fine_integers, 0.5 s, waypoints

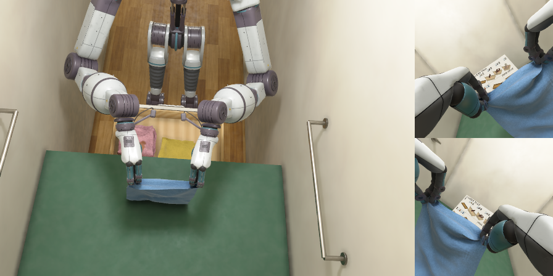R 746 -103 1082, 44 7 -90, 89 14 44, 0, tips 22 62 149, 30 75 153, 6 74 153. L 746 109 1082, 44 -4 -90, -89 8 -44, 0, tips 22 -54 151, 31 -70 154, 6 -65 152. Base. Camera 1249 18 2385, -46 9 -88, -2 99 11
74594,-10348,108195,18223,21283,5025,0,2197,6244,14900,2993,7485,15266,598,7362,15309,74628,10891,108156,-18859,20608,-4804,0,2246,-5409,15081,3064,-6963,15440,559,-6532,15242,0,0,0

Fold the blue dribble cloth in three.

77145,-10293,105545,18573,21708,4340,0,2412,7462,14310,2949,6524,14927,661,6906,15079,77161,10822,105443,-19232,21018,-4173,43,2407,-7129,14366,2934,-5300,14743,630,-6227,15116,1,7,0
